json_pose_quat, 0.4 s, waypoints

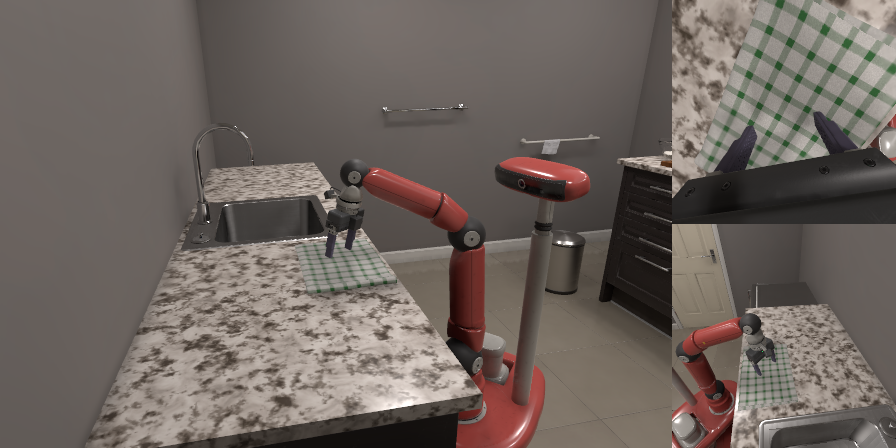R 215 -320 953, 6 -21 -98, -100 5 -8, 80. Camera 1134 317 1415, -77 -54 -33, -57 82 -3
{"arm": {"position": [0.215, -0.320, 0.953], "rotation": [0.048, 0.682, -0.724, 0.097], "gripper": 0.080}}

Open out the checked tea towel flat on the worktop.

{"arm": {"position": [0.214, -0.320, 0.961], "rotation": [0.038, 0.679, -0.724, 0.114]}}
